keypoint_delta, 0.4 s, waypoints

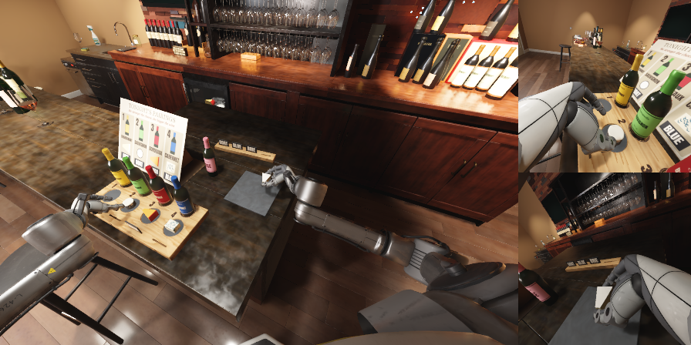R 29 559 549, -79 56 25, 30 0 95, 28, tips 13 19 134, 16 79 135, 6 47 77, -11 44 69. L -513 547 417, 31 70 64, 90 1 -44, 29, tips 13 -19 134, 17 -83 136, 7 -47 80, -11 -44 72. Base. Head -18 44. Camera 634, 0 69 72, 100 0 0

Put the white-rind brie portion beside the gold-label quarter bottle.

R613440475529502586558502559t500501500i500498500m500500500r500500500 L500500500504499498496499502t500500500i500500500m500500500r500500500 B500500500
